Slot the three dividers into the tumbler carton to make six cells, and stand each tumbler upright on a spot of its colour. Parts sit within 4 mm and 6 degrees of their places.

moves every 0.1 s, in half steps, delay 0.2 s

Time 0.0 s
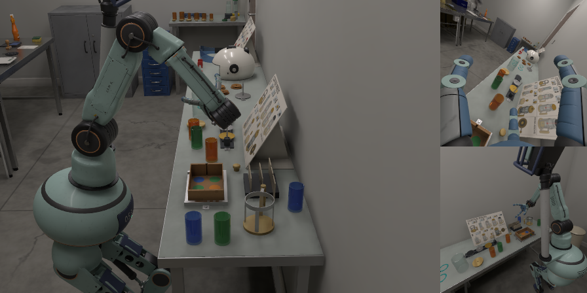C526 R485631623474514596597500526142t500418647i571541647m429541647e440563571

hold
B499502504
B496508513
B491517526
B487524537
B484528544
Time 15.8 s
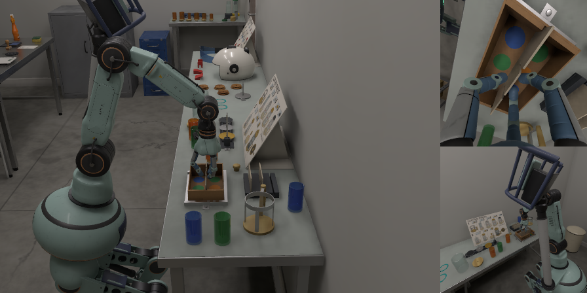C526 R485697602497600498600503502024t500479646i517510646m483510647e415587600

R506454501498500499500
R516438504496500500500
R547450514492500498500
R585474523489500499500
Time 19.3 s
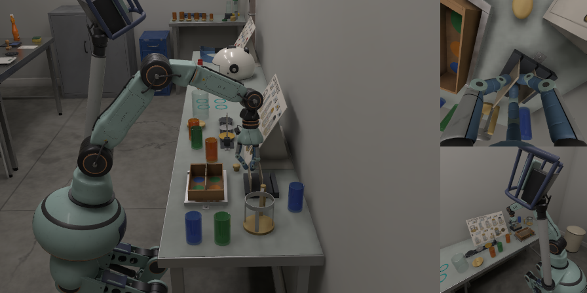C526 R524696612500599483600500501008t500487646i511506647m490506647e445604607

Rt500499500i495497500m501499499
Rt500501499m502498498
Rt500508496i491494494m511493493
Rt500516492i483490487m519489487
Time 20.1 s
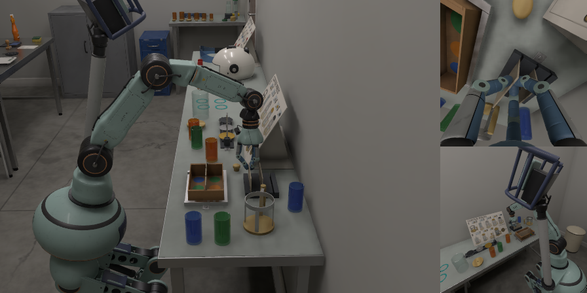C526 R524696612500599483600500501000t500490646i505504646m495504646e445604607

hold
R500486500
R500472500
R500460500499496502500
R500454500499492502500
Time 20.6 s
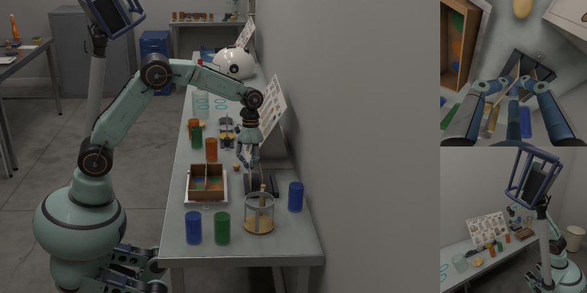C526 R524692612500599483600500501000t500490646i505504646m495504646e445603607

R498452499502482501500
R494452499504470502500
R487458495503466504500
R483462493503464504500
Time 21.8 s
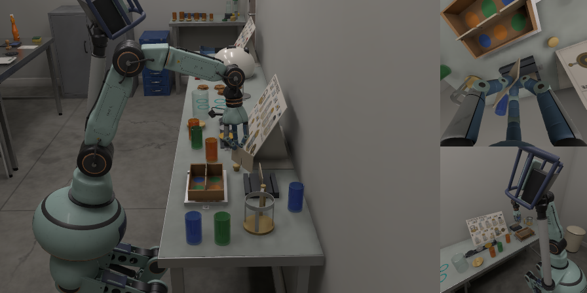C526 R509672607507599489576502565000t500490646i505504646m495504646e422590602

R444498481502464501500
R444498481500464500500
R447498481500464500500
R444500481500464500500
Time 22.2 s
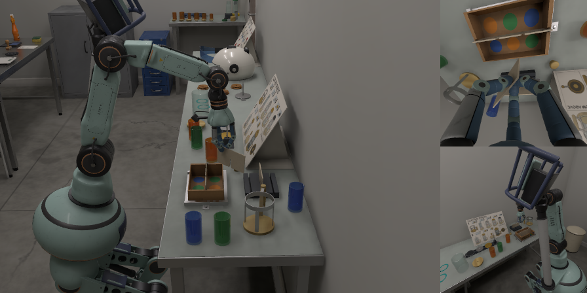C526 R497672603510599492555501583000t500490646i505504646m495504646e409586600

R444500481500464500500
R444498481500464500500
R447498481498466499500
R449502482498466499500
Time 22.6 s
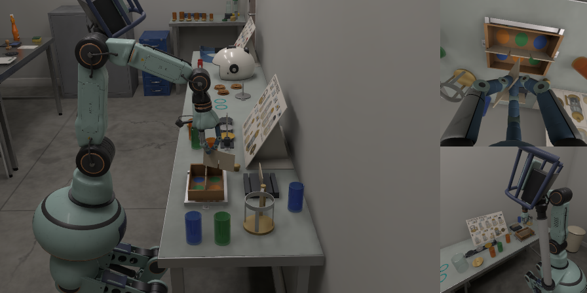C526 R485672599512599496530501595000t500490646i505504646m495504646e395584600

R462512486498466499500
R473520490498470499500
R487520495500480500500
R495514497500488500500
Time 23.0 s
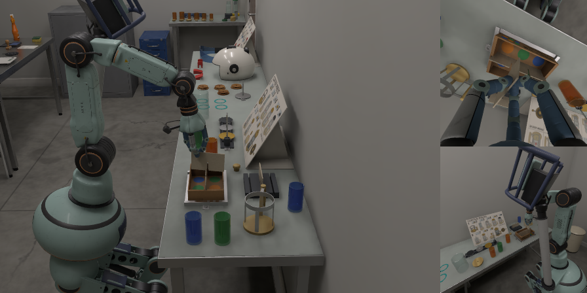C526 R476675596515599498506502600000t500490646i505504646m495504646e386583601

R498508499500494500500
R500504500500496500500
hold
hold
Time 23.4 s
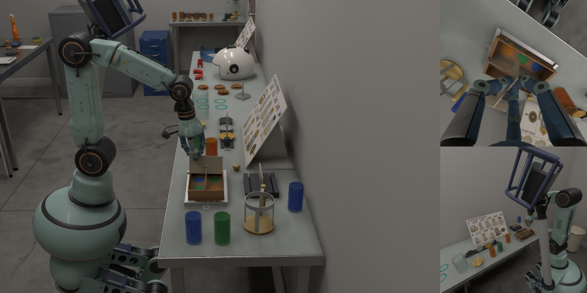C526 R475677595515599499499501600000t500490646i505504646m495504646e386583601

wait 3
R499502497
R498504495501500498500
R499512497500500500500
R503520499498502504500
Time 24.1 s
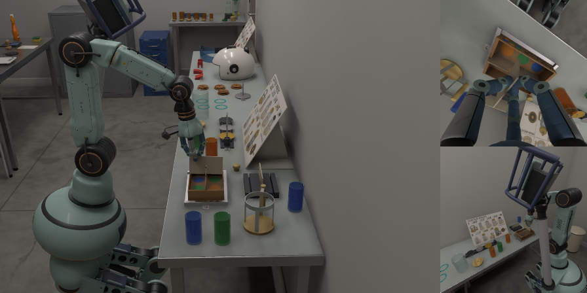C526 R475677595515599499499501600000t500490646i505504646m495504646e386583601

R504522500500502504500
R502518501501500503500
R498516499
R498514499
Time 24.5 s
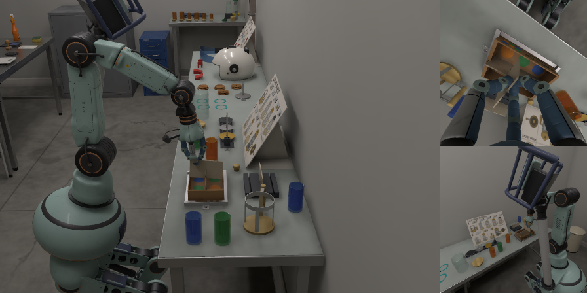C526 R476681595513599499499501600000t500490646i505504646m495504646e389583601

R503510499
R506508501
R502508501500500496500
R494510499500500491500
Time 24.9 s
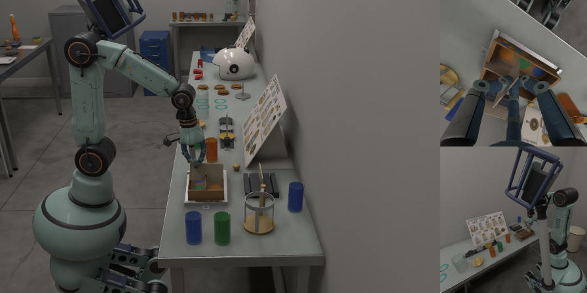C526 R476684595513599499499501600000t500490646i505504646m495504646e391583601

R491512500500500491500
R491514500499500493500
R496508500
hold
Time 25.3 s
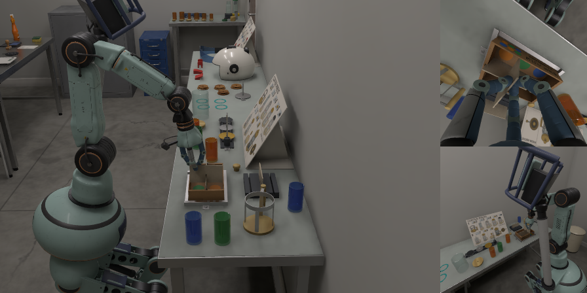C526 R475687595519598499499501600000t500490646i505504646m495504646e388583601

hold
R500510500
R500520500
R500528500501498498500
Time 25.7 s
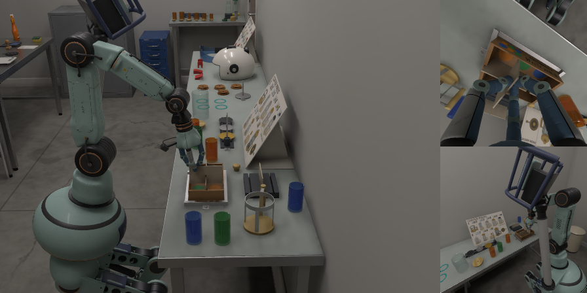C526 R475688594519598499499502600000t500490646i505504646m495504646e388583601

R500532500
R500530500
R500526500
R500518500
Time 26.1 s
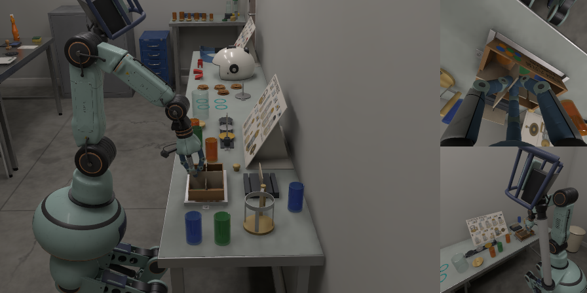C526 R475694595520598499499501600000t500490646i505504646m495504646e392583601

R500514500
hold
hold
R500500500t500518490
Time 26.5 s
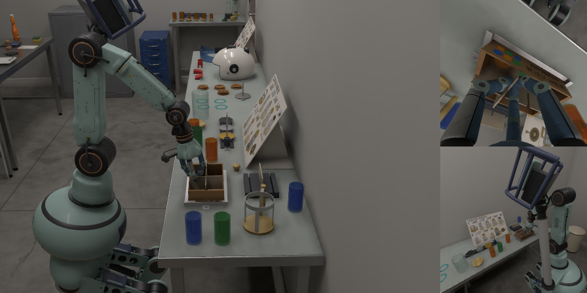C526 R475697594520598499499501600000t500490646i505504646m495504646e394584601

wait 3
Rt500516491i481489485m520488485
Rt500507497i492495495m509495495
Rt500499500i501500500m499500500
Rt500497500i503501500m497501500
Rt500496500i505502500m495502500
Rt500490500i510505500m489505500
Rt500490500
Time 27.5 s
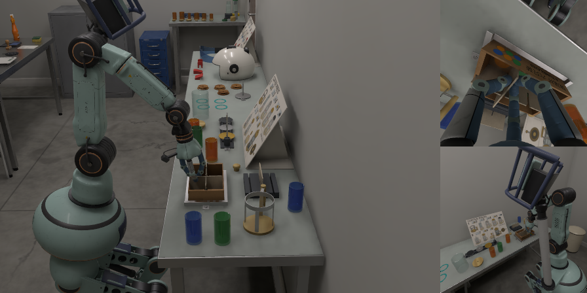C526 R475697594520598499499501600004t500487646i508505646m493505646e394584601

Rt500495500
hold
Rt500502500
hold
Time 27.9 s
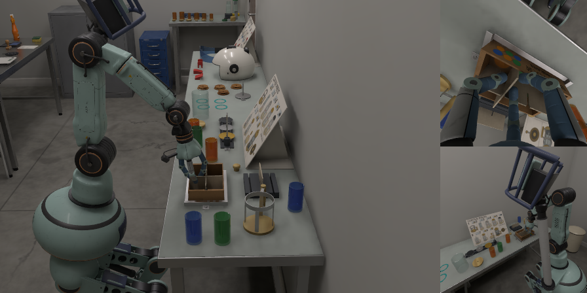C526 R475697594520598499499501600024t500478647i516509646m483509646e394584601

R500490500
R500478500
R500464500502504501500
R502454501504512502500
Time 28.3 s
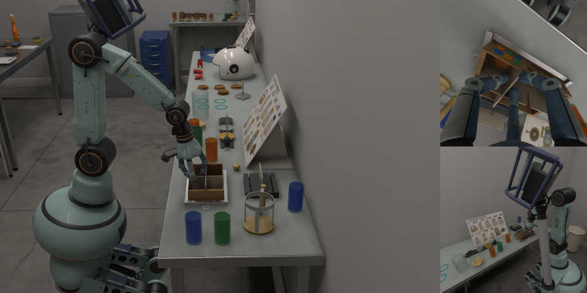C526 R475696594520598499499501600024t500480646i517510646m483510646e392583601

R510456503505522503500
R518464505504530505500
R529478509504532505500
R541488513507534504500
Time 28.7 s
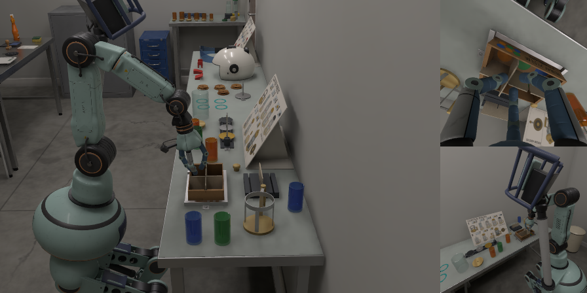C526 R476687595518598500511498599024t500480646i517510647m483510646e390583601

R547496514507536504500
R551500516504534505500
R552502517504534505500
R553502515505536503500
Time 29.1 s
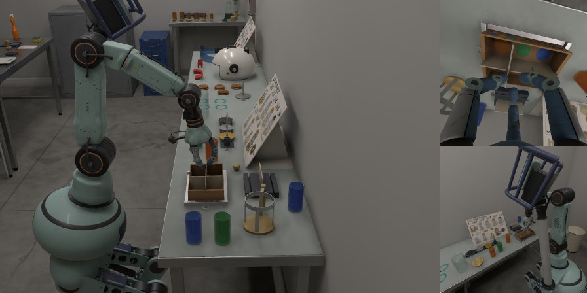C526 R485684598515599499537495593024t500480646i517510647m483510646e400584600

R553502515505536503500
R552502517505536503500
R552502517504534505500
R552500517504534505500
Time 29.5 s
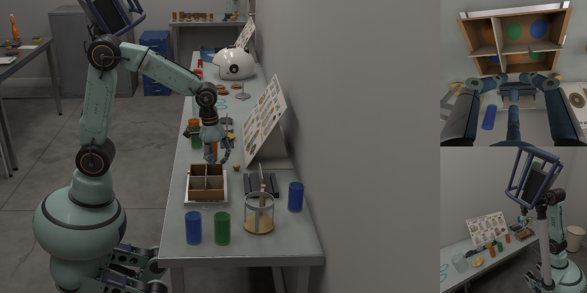C526 R496684601511599499560494579024t500480646i517510647m483510646e413587600

R552500517504536502500
R551502516504536502500
R551502516503534504500
R553502515503534504500
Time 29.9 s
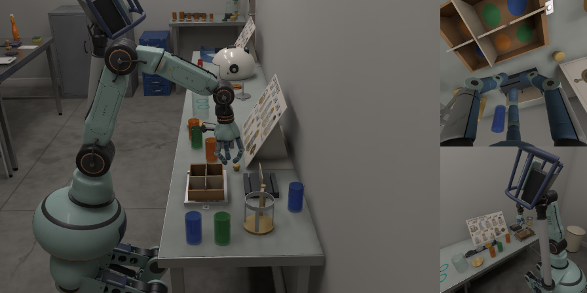C526 R508684605508600500580494560024t500480646i517510647m483510646e425591601

R553500515503534504500
R552500517503536504500
R551502516503536504500
R551502516500536504500
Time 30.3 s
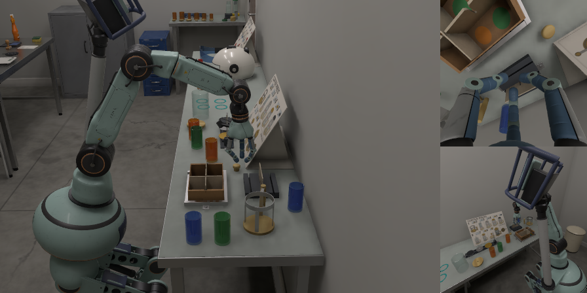C526 R519684608504600500593496537024t500480646i517510647m483510646e436597602

R549502515500534504500
R545502513501530503500
R533500511502522501500
R520500506500512500500
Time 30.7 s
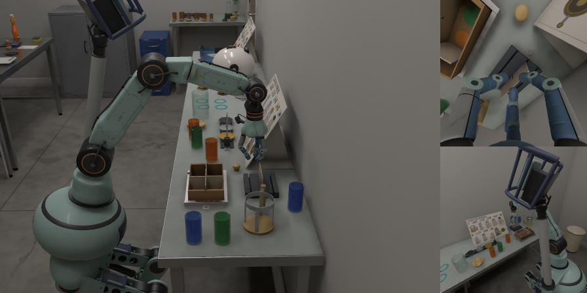C526 R530684612500600500599500511024t500480646i517510647m483510646e448605604

R510500503500506500500
hold
R502500501500502500500
hold
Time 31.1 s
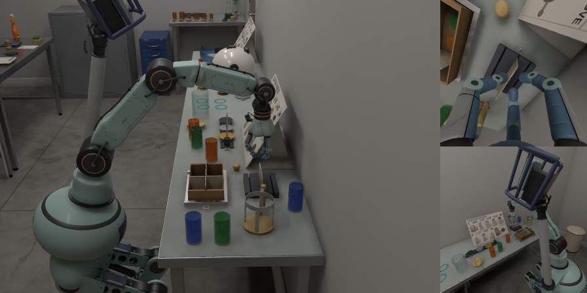C526 R534684613499600500600501502024t500480646i517510647m483510646e450607604

hold
hold
hold
R500512500
R500526500
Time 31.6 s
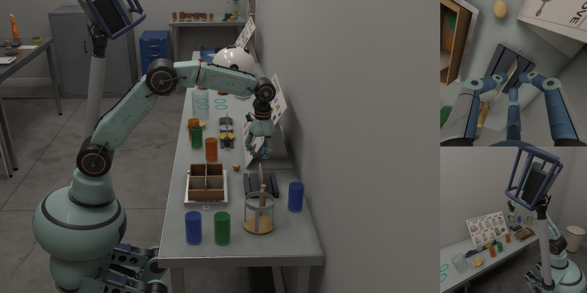C526 R534684613499600500600501501024t500480646i517510647m483510646e450607604

R500538500500498500500
R500544500
R500538500
R500528500
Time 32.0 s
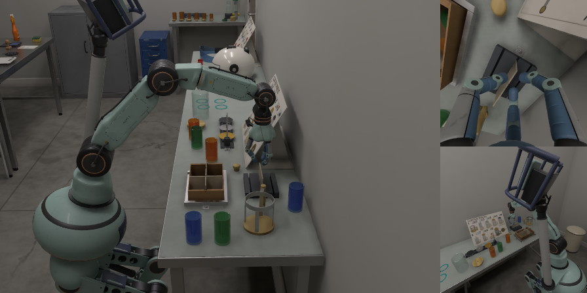C526 R534692613499600500600501502024t500480646i517510647m483510646e452609604

R500516500
hold
hold
Rt500505500i496498500m504498500
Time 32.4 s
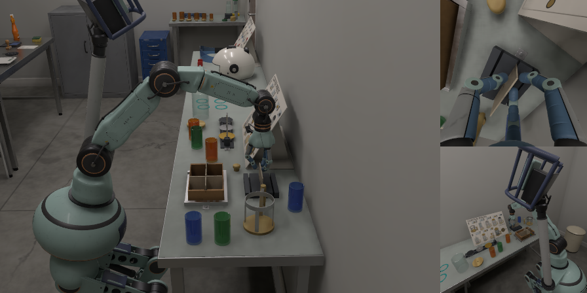C526 R535696613500600500600500502024t500480646i517510647m483510646e453609604

hold
Rt500505500i496498500m504498500
Rt500505500i495498500m504498500
Rt500505500i496498500m504498500
Rt500505500i496497500m504498500
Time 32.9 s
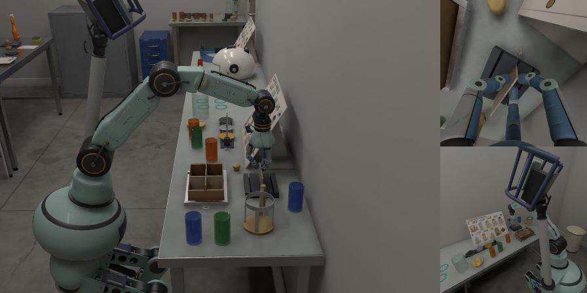C526 R535696613500600500600500502013t500486647i513508647m487508646e453609604

Rt500505500i495497500m504498500
Rt500499500i495497500m504497500
Rt500499499i500500499m505497499
Rm505496499
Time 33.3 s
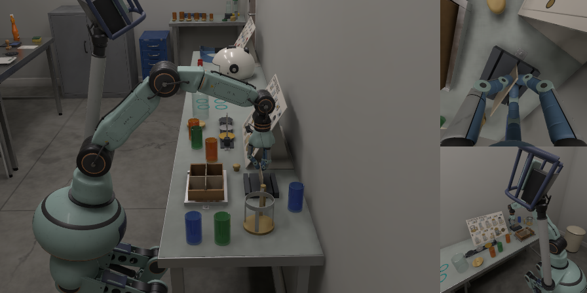C526 R535696613500600500600500502006t500490647i509506648m490506647e453609604

Rt500503499i497498499m501499499
Rt500510496i488492494m508494494
Rt500517491i480488487m517490487
Rt500520488i477486482m522486482
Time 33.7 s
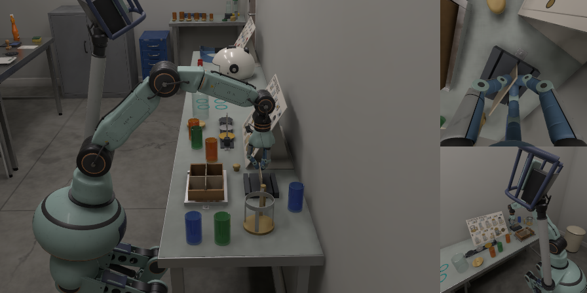C526 R535696613500600500600500502002t500489647i507505646m493505646e453609604

Rm522487483
Rt500518489i478486483
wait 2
R500486500
R500470500
R500456500
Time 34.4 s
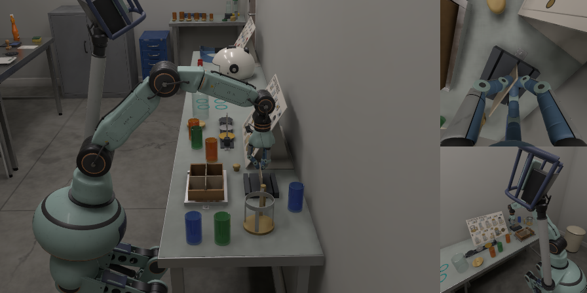C526 R535695613499600500600501502000t500491646i505504646m494504645e452609604

R500446500
R500442500
R500444500500502500500
R498454499500512500500
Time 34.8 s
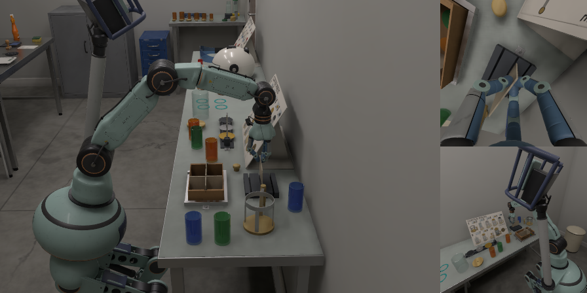C526 R535685613500600500600500502000t500491646i505504646m494504645e450607604

R496464500500524500500
R489474499500532500500
R481478497500536500500
R472484497500536500500
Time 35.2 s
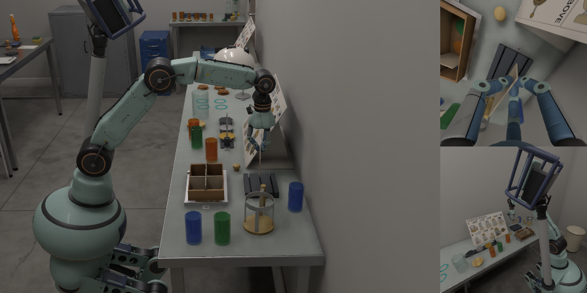C526 R534675613500600500599500489000t500491646i505504646m494504645e448605604

R466490495501536498500
R462496495501538498500
R457498495500538500500
R457500495500536500500
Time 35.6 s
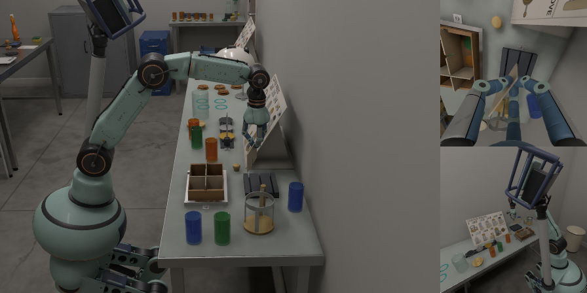C526 R527673612501600501593499462000t500491646i505504646m494504645e441600603

R457500495500536500500
R457500495503538499500
R457498495503538499500
R455498494500536500500
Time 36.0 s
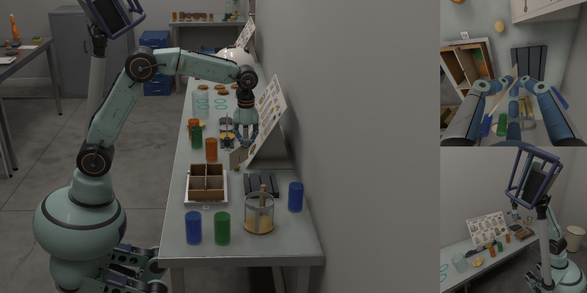C526 R518673611502600501578499438000t500491646i505504646m494504645e431594602

R458500493500536500500
R458500493502536501500
R458500493502536501500
R457498495500538500500
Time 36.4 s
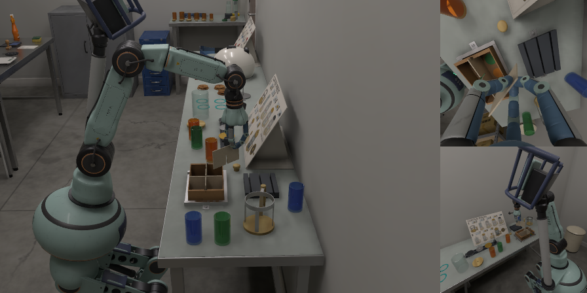C526 R508673610503600501557500418000t500491646i505504646m494504645e422590601

R457500495500538500500
R460502494502536501500
R464506494502536501500
R474514497502534501500
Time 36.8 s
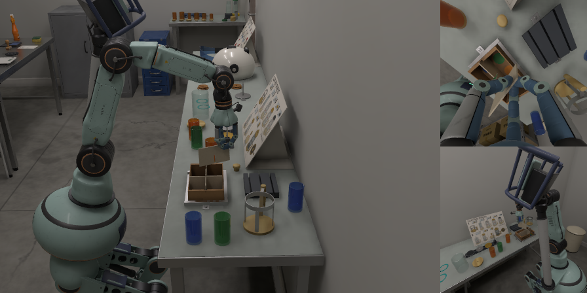C526 R499673609503600502532500405000t500491646i505504646m494504645e414587600

R485520499501530498500
R492518498500522500500
R496512500500514500500
R500506500500506500500
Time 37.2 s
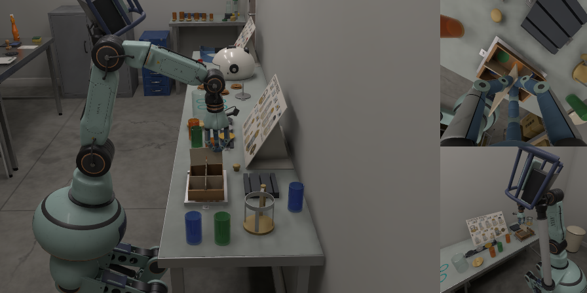C526 R494676608504600502508502400000t500491646i505504646m494504645e410586600

R500502500500502500500
hold
hold
hold
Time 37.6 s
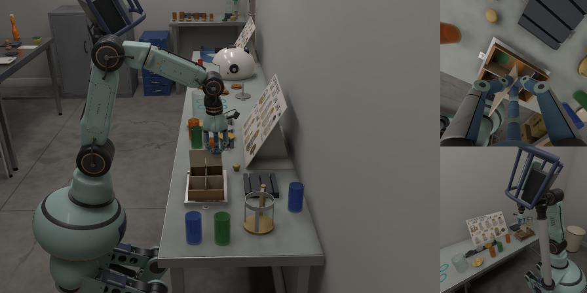C526 R494677608504600502503502400000t500491646i505504646m494504645e410586600

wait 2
R501500503502500501500
R500502504504498500500
R498510504504498497500
R497518501500500496500
R497522501500500496500
R499518502500500496500
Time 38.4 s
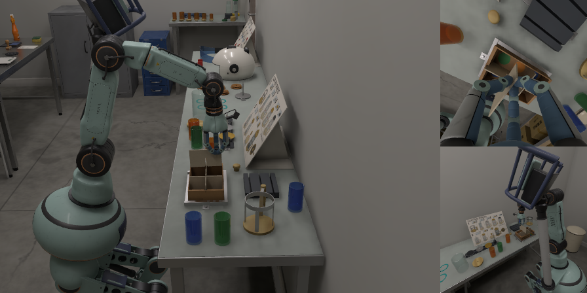C526 R494679609505600504504504400000t500491646i505504646m494504645e410586600

R500516500
R500514500
R498512499
R494508499
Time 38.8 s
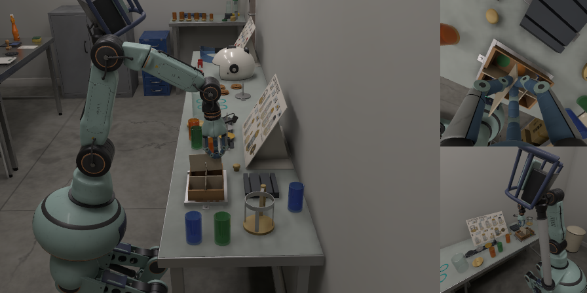C526 R493683609507600504504503400000t500491646i505504646m494504645e411586600

R497508501500500504500
R504510500500500509500
R509514500500500509500
R509514500501500507500
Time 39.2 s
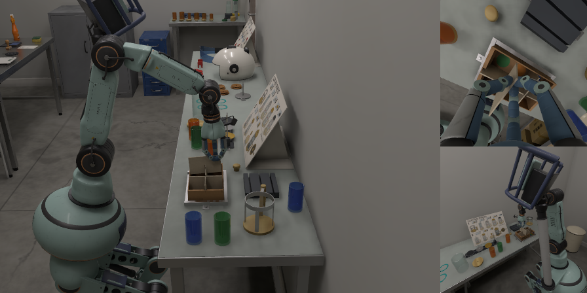C526 R493685609505600503504503400000t500491646i505504646m494504645e413587600

R504508500
hold
hold
R500510500499500502500
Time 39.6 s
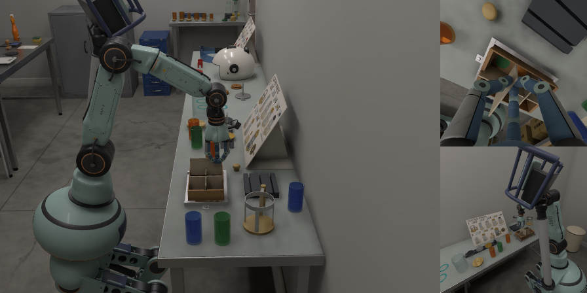C526 R494687609501600504504504400000t500491646i505504646m494504645e416588600

R500520500
R500528500
R498530499
R498530499
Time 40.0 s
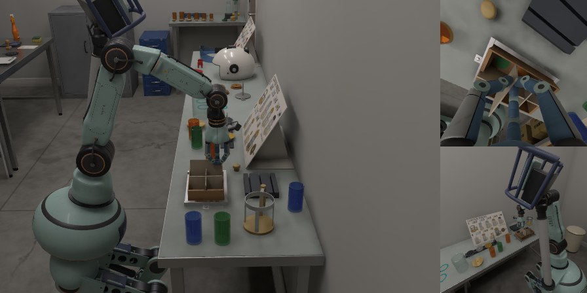C526 R494690609500600503504503400000t500491646i505504646m494504645e418588601

R500526500
R500520500
R500512500
R500506500
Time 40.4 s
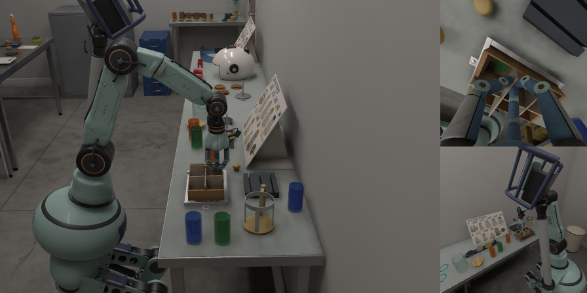C526 R494696609500600503504503400000t500491646i505504646m494504645e421589601

hold
hold
R500500500
hold
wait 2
